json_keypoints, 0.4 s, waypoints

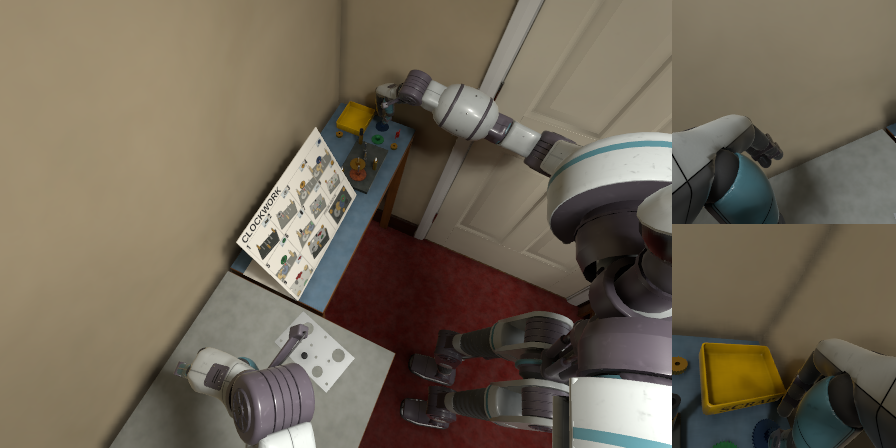R 503 -754 872, 1 -2 -100, 62 -79 2, 8, tips 21 37 153, 24 76 155, 9 54 82. L 595 248 1149, 0 0 -100, -100 0 0, 119, tips 21 14 152, 30 -130 154, 6 -130 154. Base. Camera 403 280 1897, 12 -47 -88, -96 -28 2
{"right": {"points": [501.3, -751.3, 991.7, 494.3, -743.0, 871.4, 511.3, -764.7, 872.0], "thumb": [21.3, 37.4, 153.2], "index": [23.9, 76.4, 154.9], "middle": [8.8, 54.4, 82.5]}, "left": {"points": [595.3, 248.3, 1269.2, 525.9, 248.4, 1149.2, 664.9, 248.4, 1149.2], "thumb": [21.4, 13.6, 151.9], "index": [29.9, -129.7, 153.6], "middle": [5.8, -130.2, 154.5]}, "base": [0.0, 0.0, 0.000]}

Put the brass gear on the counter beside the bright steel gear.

{"right": {"points": [515.3, -677.4, 1035.2, 507.5, -669.9, 915.0, 525.7, -688.1, 915.4], "thumb": [21.2, 39.3, 153.2], "index": [23.8, 76.9, 154.9], "middle": [8.8, 54.2, 90.6]}, "left": {"points": [595.4, 248.6, 1268.8, 525.9, 248.6, 1148.8, 664.9, 248.6, 1148.8], "thumb": [21.4, 13.5, 151.9], "index": [29.9, -129.6, 153.6], "middle": [5.8, -130.1, 154.5]}, "base": [0.0, 0.2, 0.000]}
